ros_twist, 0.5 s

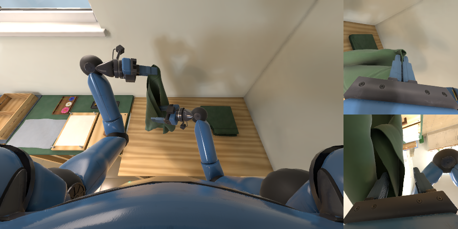R 444 83 1225, 23 92 -31, -97 24 0, 61. L 524 75 1427, 20 -94 -26, -47 -33 82, 6. Base. Head 0 57. Camera 100 0 1757, 54 0 -84, 0 -100 0

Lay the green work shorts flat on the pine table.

right_twist: {linear: {x: 0.008, y: -0.007, z: -0.074}, angular: {x: 0.00, y: 0.00, z: 0.00}}
right_gripper: {position: 0.061}
left_twist: {linear: {x: 0.000, y: 0.000, z: 0.000}, angular: {x: 0.00, y: 0.00, z: 0.00}}
left_gripper: {position: 0.003}
cmd_vel: {linear: {x: 0.000, y: 0.000}, angular: {z: 0.000}}
head: {pan: 0.00, tilt: 0.00}
